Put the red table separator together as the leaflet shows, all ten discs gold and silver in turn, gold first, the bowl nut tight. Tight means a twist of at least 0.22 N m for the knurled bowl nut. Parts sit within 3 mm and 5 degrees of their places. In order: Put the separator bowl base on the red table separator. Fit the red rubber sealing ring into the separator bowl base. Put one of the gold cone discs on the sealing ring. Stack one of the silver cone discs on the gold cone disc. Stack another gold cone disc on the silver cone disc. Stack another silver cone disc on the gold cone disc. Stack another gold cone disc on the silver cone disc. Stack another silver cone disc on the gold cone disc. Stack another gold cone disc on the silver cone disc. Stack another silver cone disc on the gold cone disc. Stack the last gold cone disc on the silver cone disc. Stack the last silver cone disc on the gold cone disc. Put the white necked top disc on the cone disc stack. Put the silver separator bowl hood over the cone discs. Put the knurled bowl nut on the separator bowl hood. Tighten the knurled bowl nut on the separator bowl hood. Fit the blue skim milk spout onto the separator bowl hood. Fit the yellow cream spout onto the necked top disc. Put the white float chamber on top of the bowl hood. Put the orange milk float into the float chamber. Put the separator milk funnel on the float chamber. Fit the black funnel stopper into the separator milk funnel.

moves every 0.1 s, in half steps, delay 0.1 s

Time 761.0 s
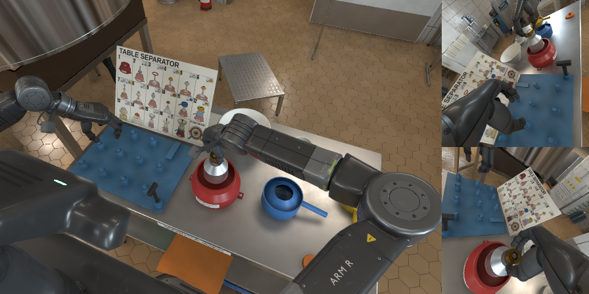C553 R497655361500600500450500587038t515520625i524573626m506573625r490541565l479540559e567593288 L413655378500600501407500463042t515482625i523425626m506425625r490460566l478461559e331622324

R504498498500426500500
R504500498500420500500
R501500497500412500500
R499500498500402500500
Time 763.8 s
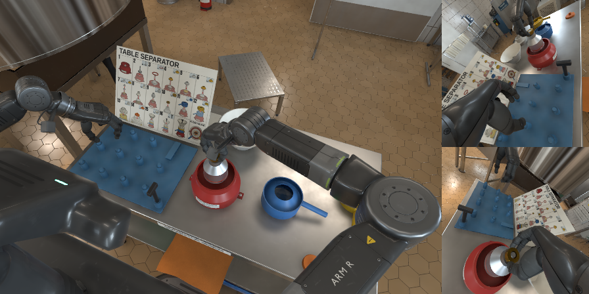C553 R498655361500600500436500577026t513526624i525567625m506567624r491541558l479541552e568594288 L413655378500600500407500463042t515482625i523425626m506425625r490460566l478461559e331622324

R501498497502576499500
R501498497502584499500t504514497i498492498r499501499
R502498499499592498500t504512497i498493498r500501499
R500498500499602498500t504511498m500496499r500502499e436474553
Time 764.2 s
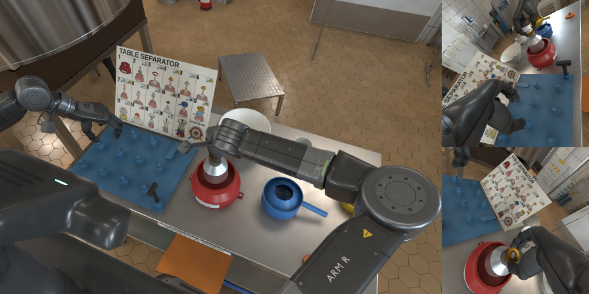C553 R498655361499600500487500599026t514526624i524567625m506567625r490541557l478542551e564589291 L413655378500600501407500463042t515482625i523425626m506425625r490460566l478461559e331622324

R500498500499610498500t504510498i499494499
R502498499501616497500i499493498m500497499
R501498497499616498500t504510498e408498561
R501498497499618498500
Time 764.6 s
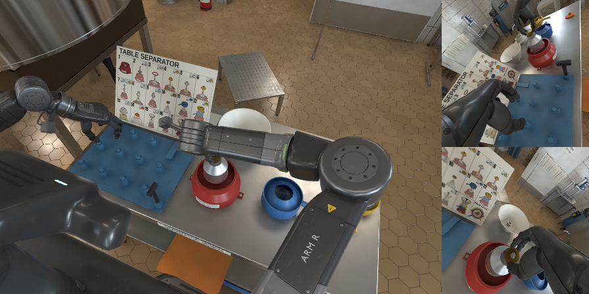C553 R498655361499600500560501580027t514525624i524567626m506567625r490543556l478542551e550586302 L413655378500600501407500463042t515482625i523425626m506425625r490460566l478461559e331622324

R501498497499618498500i499494499e414518549
R499498498497618499500t503510498e415512540
R499498498497616499500i499493499e433542537
R499498498497600499500i499493498
